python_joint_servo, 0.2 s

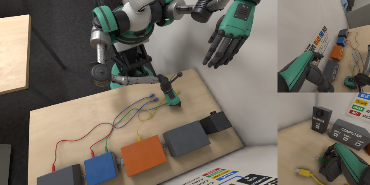R joints 96 30 -95 99 -141 56 -83, 608 29 748, 7 37 -93, 100 -8 4, 1, tips 17 35 106, 19 56 108, 7 45 63, -10 42 56, -22 42 51. L joints 130 5 -46 45 81 -97 -6, 596 -11 1219, 4 -7 -100, -61 78 -8, 96, tips 15 12 123, 21 -106 124, 4 -106 125, -13 -107 122, -28 -104 102. Torso joints 127. Base. Camera 740 -381 1516, -36 26 -90, 49 87 6
right.servo_j([1.667, 0.531, -1.654, 1.735, -2.463, 0.978, -1.445])
right.gripper.move(0.001)
right.move_thumb(0.017, 0.035, 0.106)
right.move_index(0.019, 0.056, 0.108)
right.move_middle(0.007, 0.045, 0.063)
right.move_ring(-0.010, 0.042, 0.056)
right.move_little(-0.022, 0.042, 0.051)
left.servo_j([2.277, 0.087, -0.810, 0.792, 1.414, -1.698, -0.096])
left.gripper.move(0.096)
left.move_thumb(0.015, 0.012, 0.123)
left.move_index(0.021, -0.106, 0.124)
left.move_middle(0.004, -0.106, 0.125)
left.move_ring(-0.013, -0.107, 0.122)
left.move_little(-0.028, -0.104, 0.102)
torso.move(0.127)
base.move(0.000, 0.000, 0.000)

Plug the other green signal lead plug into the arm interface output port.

right.servo_j([1.724, 0.601, -1.610, 1.881, -2.425, 1.130, -1.370])
right.move_thumb(0.018, 0.040, 0.104)
right.move_index(0.020, 0.051, 0.104)
right.move_ring(-0.010, 0.043, 0.056)
right.move_little(-0.021, 0.041, 0.051)
